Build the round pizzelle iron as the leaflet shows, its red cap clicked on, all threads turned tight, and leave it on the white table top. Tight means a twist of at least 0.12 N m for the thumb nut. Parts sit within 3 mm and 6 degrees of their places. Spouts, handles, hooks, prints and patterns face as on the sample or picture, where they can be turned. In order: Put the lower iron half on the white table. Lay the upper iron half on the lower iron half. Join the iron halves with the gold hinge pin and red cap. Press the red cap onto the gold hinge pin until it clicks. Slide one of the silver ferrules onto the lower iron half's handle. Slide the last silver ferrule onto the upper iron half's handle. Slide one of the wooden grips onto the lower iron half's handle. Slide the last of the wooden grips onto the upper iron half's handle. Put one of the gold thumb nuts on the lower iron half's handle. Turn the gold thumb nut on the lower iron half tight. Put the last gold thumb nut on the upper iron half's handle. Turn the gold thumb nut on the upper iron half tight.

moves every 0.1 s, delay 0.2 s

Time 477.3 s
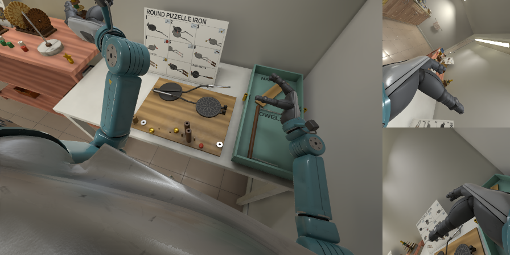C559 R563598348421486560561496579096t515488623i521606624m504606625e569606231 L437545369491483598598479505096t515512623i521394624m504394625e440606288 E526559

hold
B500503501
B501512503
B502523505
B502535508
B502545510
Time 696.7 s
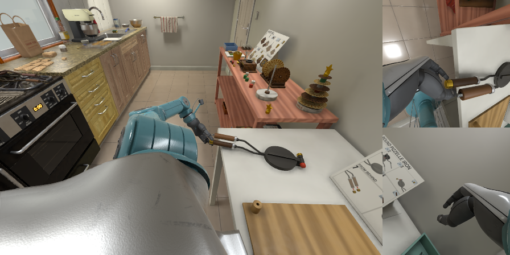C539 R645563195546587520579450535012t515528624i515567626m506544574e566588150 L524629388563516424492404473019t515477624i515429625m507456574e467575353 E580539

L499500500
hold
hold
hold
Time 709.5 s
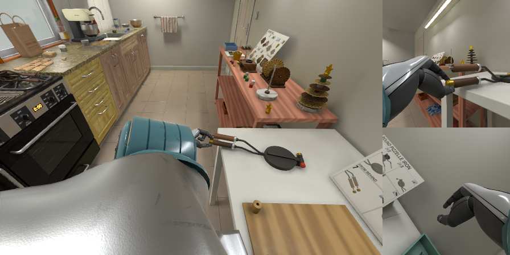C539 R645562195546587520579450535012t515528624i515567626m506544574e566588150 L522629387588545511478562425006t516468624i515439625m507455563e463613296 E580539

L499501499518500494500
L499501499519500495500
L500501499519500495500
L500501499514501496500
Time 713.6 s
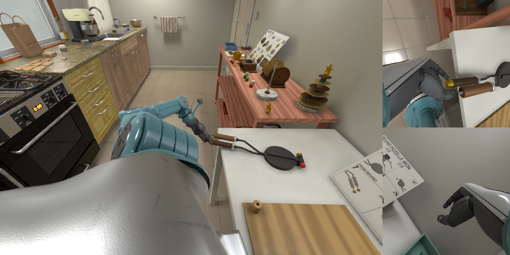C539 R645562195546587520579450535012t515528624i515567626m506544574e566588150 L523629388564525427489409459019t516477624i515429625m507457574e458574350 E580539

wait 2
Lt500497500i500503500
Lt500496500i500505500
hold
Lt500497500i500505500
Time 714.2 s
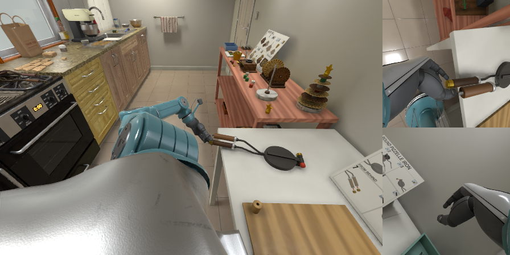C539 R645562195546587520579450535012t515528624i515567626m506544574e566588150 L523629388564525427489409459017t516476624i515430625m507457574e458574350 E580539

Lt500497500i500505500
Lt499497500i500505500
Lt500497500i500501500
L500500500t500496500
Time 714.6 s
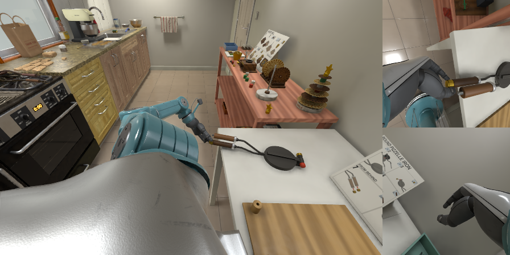C539 R645562195546587520579450535012t515528624i515567626m506544574e566588150 L523629388564525427489409459010t516472624i515436626m507457574e458574350 E580539

Lt500492498i501511497m500500499
Lt502478492i504526490m500500497
Lt504465484i508537481
Lt504463482i508538479m500500497
Li508538479m500500497
Lm500500497
Lm500500497
Lm500500497
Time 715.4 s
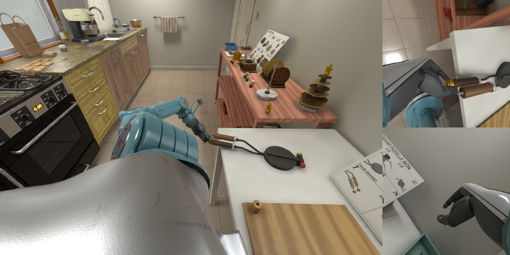C539 R645562195546587520579450535012t515528624i515567626m506544574e566588150 L523629388564525427489409459005t516468624i515439625m507457569e458574350 E580539

hold
Lm500500497
L500500500502500500500e496497500
L500499500505500499500e492497498
L499499500507500498500t504463481m500499498
L499499500508500497500
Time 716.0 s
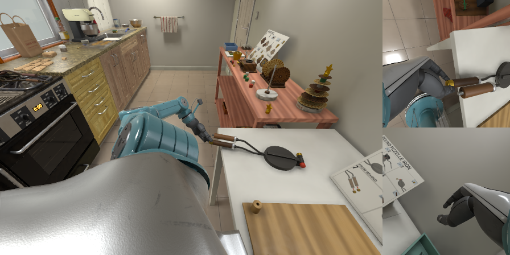C539 R645562195546587520579450535012t515528624i515567626m506544574e566588150 L523629388564526427489410458005t516468624i516439625m507457565e458573350 E580539

L500499500509500497500
L499499500511500497500
L499499499513500496500
L499499499514500495500
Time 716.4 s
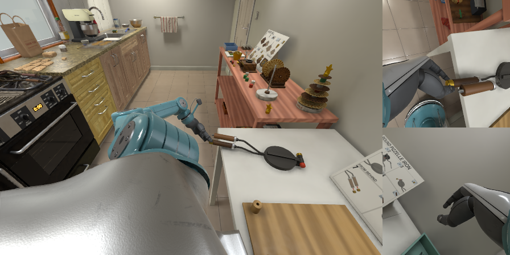C539 R645562195546587520579450535012t515528624i515567626m506544574e566588150 L523629388565532431486416448006t516468624i515439625m507456563e453574347 E580539

L499499499516500495500
L499499498517500495500
L499499498518500494500
L499499499518500494500
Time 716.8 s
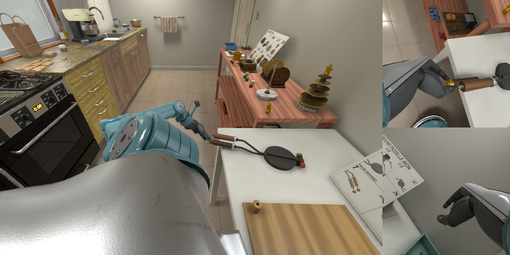C539 R645562195546587520579450535012t515528624i515567626m506544574e566588150 L523629388567542438481430432006t516468624i515439625m507456563e446576341 E580539

L499499498518500494500e488509481
L499499498517501495500
L499499499512500496500
L500499500506500498500
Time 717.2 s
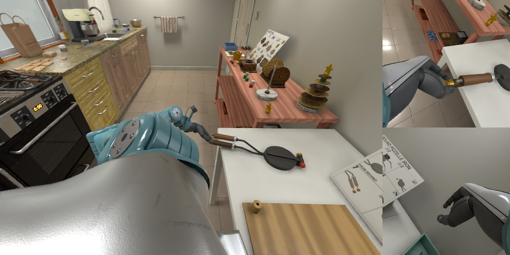C539 R645562195546587520579450535012t515528624i515567626m506544574e566588150 L522629388571552452476455414006t516468624i515438625m507456563e439580331 E580539

hold
hold
L499499499507500497500
L499499498515500495500
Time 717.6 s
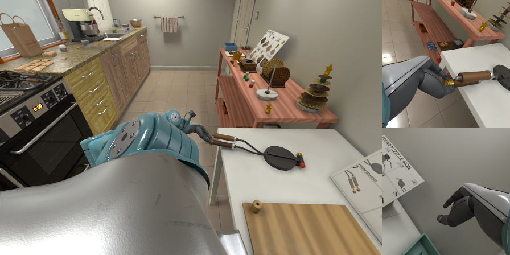C539 R645563195546587520579450535012t515528624i515567626m506544574e566588150 L523629388572554457474463411006t516468624i515438625m507456563e439582329 E580539

L499499498518500495500
L499499498518500495500
L499499498518501494500
L500500498518501494500
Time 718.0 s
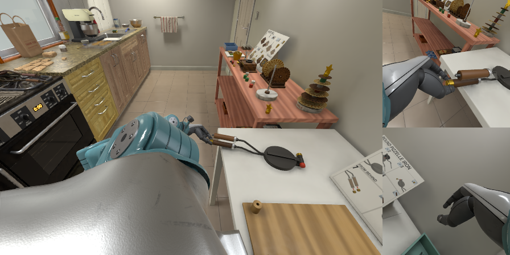C539 R645563195546587520579450535012t515528624i515567626m506544574e566588150 L522629388575557466473480406006t516468624i515438625m507456563e437586323 E580539

L500500498518500494500
L499500498518500494500
L499500498518500495500
L500500498519501495500
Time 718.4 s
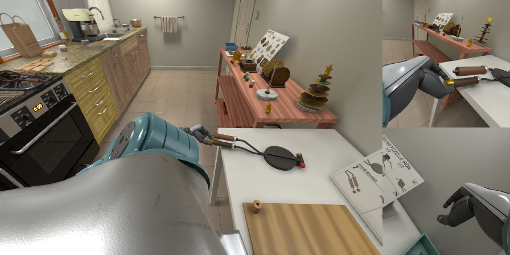C539 R645562195546587520579450535012t515528624i515567626m506544574e566588150 L522629387579558482472508404006t516468624i515438625m507456563e440595312 E580539

L500500498519501494500
L500500498517500495500
L500500498511500497500
hold
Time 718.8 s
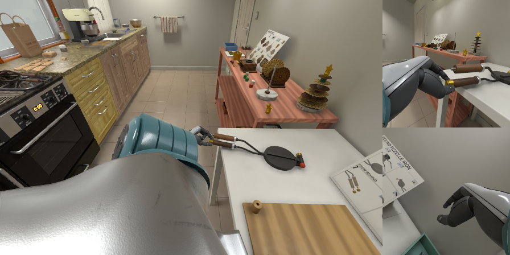C539 R645562195546587520579450535012t515528624i515567626m506544574e566588150 L522629387584554498474538411006t517468624i515438625m507456563e451607300 E580539

Lt502465483i508539478m500499499
hold
hold
L500499500504500499500
L500499499508500498500
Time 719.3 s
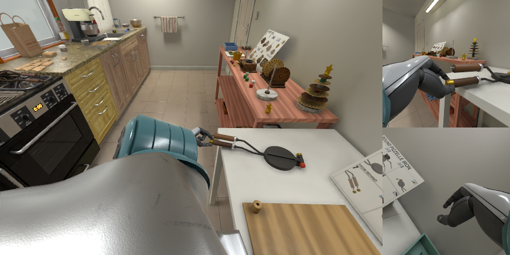C539 R645562195546587520579450535012t515528624i515567626m506544574e566588150 L522629387585552502475544414006t517467624i515438626m507455562e453608299 E580539

L500500499509500497500
L500499499507500497500
L500499500505500498500
hold
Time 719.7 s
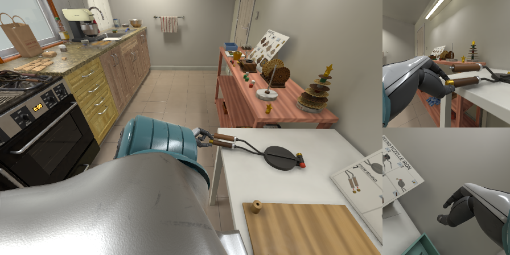C539 R645563195546587520579450535012t515528624i515567626m506544574e566588150 L522629387586550506476551418006t517468624i515438626m507455562e457610297 E580539

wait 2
Lt500481493i504522492
Lt500499500i500501500
Lt500501500i500499500
Lt500501500i500499500
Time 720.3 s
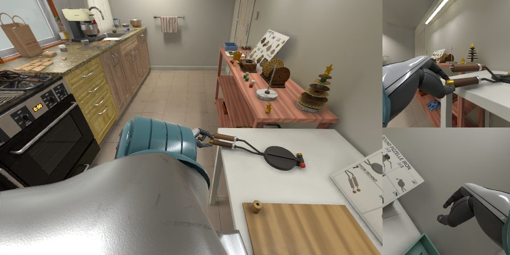C539 R645562195546587520579450535012t515528624i515567626m506544574e566588150 L522629387587548508476555420008t517468624i515437626m507455562e459611297 E580539

Lt500501499i500499499
Lt500502499i500498499
Lt500507500i500492499m500501504
Lt499507501i500494500m500501506
Lt499504501m499500506
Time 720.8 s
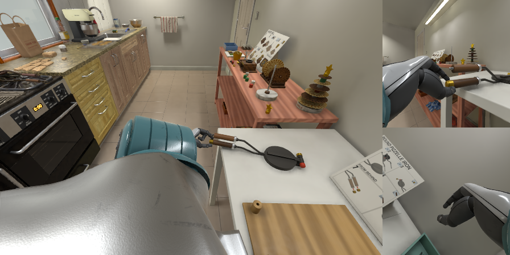C539 R645563195546587520579450535012t515528624i515567626m506544574e566588150 L522629387587548508477555420011t517471624i515435625m507455562e459611297 E580539

Lm499500506
Lt499500500m500500505
Lm500501504
Lm500501503
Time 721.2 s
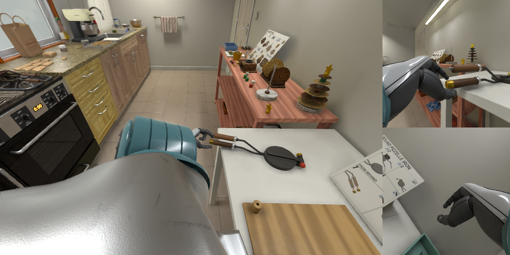C539 R645563195546587520579450535012t515528624i515567626m506544574e566588150 L522629387587548508477555420020t516477624i515429625m506456569e459611297 E580539

Lm500500502
Lm500500501
L500500500497500501500
L500499501485500505500
L501499503472500509500
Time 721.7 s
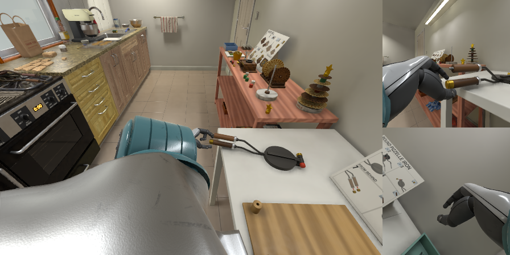C539 R645563195546587520579450535012t515528624i515567626m506544574e566588150 L522629387587548508477555420019t515477624i515429625m506456574e459611297 E580539

L501498504466500510500e447455543
L501499504464500510500
L502500504459500512500
L502501505454499514500
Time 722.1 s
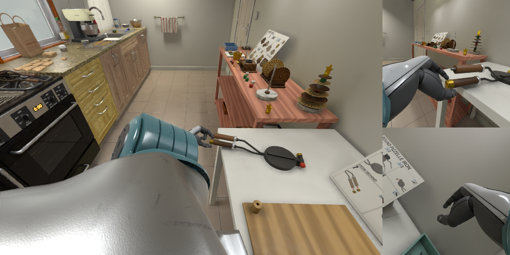C539 R645562195546587520579450535012t515528624i515567626m506544574e567588150 L522629387582557490472523407019t515477624i515429625m506457574e444600307 E580539

L501503505450498515500
L501504505449498515500
L502503504451499515500
L502503503455500514500
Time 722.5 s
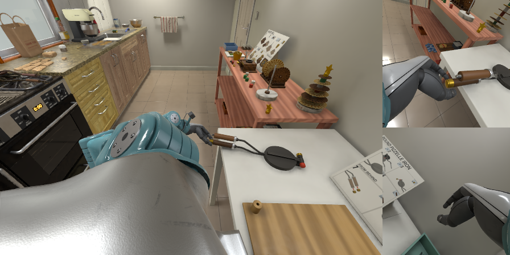C539 R645562195546587520579450535012t515528624i515567626m506544574e566588150 L523629388571552453474457413019t515477624i515429625m506457574e439579332 E580539

L501500503468500510500
L499498503486500505500
hold
L499501499500500500500
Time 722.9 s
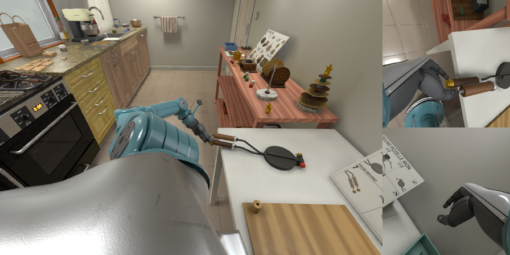C539 R645563195546587520579450535012t515528624i515567626m506544574e566588150 L523629388564526428488411457019t515477624i515429625m506457574e457572350 E580539

hold
hold
hold
Lt500497500i500503500
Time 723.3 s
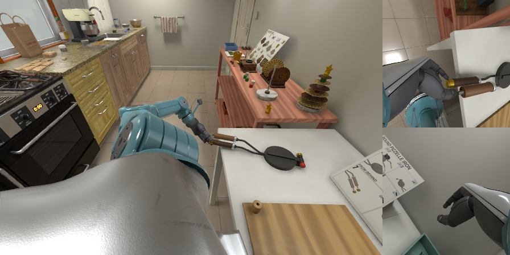C539 R645562195546587520579450535012t515528624i515567626m506544574e566588150 L523629388564525427489409459019t515477624i515429625m506457574e458572351 E580539

Lt500495500i500505500
hold
Lt500496500i500505500
Lt500496500i500505500
Lt499496500i500505500
